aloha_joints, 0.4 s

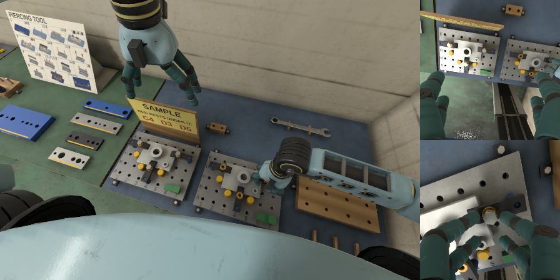R joints 41 54 -76 132 -128 89 11, 300 -155 81, 0 -1 -100, -44 -90 0, 24, tips 19 -20 131, 19 20 131, -19 20 131, -19 -20 131. L joints 116 48 -87 119 116 -100 164, 362 143 396, 0 0 -100, 0 -100 0, 112, tips 19 66 131, 19 -66 131, -19 -66 131, -19 66 131. Torso joints 831. Base. Camera 118 10 653, 48 7 -87, 15 -99 0
[2.020, 0.838, -1.516, 2.078, 2.028, -1.754, 2.863, 1.00, 0.019, 0.066, 0.131, 0.019, -0.066, 0.131, -0.019, -0.066, 0.131, -0.019, 0.066, 0.131, 0.720, 0.938, -1.323, 2.303, -2.238, 1.556, 0.195, 0.22, 0.019, -0.020, 0.131, 0.019, 0.020, 0.131, -0.019, 0.020, 0.131, -0.019, -0.020, 0.131, 0.831, 0.000, 0.000, 0.000]

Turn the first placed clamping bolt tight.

[2.019, 0.838, -1.516, 2.078, 2.028, -1.754, 2.863, 1.00, 0.019, 0.066, 0.131, 0.019, -0.066, 0.131, -0.019, -0.066, 0.131, -0.019, 0.066, 0.131, 0.840, 1.016, -1.439, 2.317, -2.187, 1.474, -0.778, 0.21, 0.019, -0.020, 0.131, 0.019, 0.020, 0.131, -0.019, 0.020, 0.131, -0.019, -0.020, 0.131, 0.831, 0.000, 0.000, 0.000]
